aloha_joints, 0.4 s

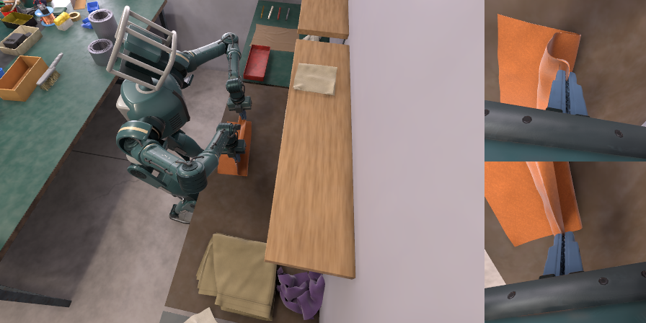R joints 112 31 -115 122 87 -68 -4, 397 -91 885, 21 1 -98, 98 6 21, 2. L joints 89 51 -91 130 76 -87 -7, 384 167 884, 21 1 -98, 98 6 21, 2. Torso joints 323. Base. Camera 531 -738 1929, -9 52 -85, 99 17 0
[1.546, 0.884, -1.584, 2.262, 1.325, -1.522, -0.129, 0.02, 1.953, 0.535, -2.011, 2.122, 1.514, -1.183, -0.062, 0.02, 0.323, 0.000, 0.000, 0.000]

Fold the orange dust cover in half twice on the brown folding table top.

[1.592, 0.877, -1.542, 2.154, 1.394, -1.552, -0.239, 0.04, 1.972, 0.517, -1.966, 2.015, 1.582, -1.215, -0.160, 0.04, 0.323, 0.000, 0.000, 0.000]
